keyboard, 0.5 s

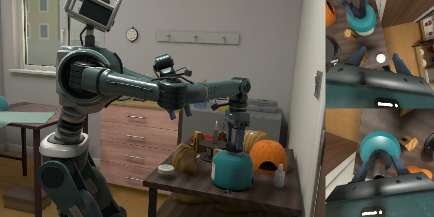R 278 327 1153, 0 100 -1, -23 1 97, 68. L 78 238 1191, 34 88 -33, -71 1 -71, 77. Base. Camera 1284, 1 18 98, 100 -5 0

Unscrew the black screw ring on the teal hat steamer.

R> f1 e58 l1
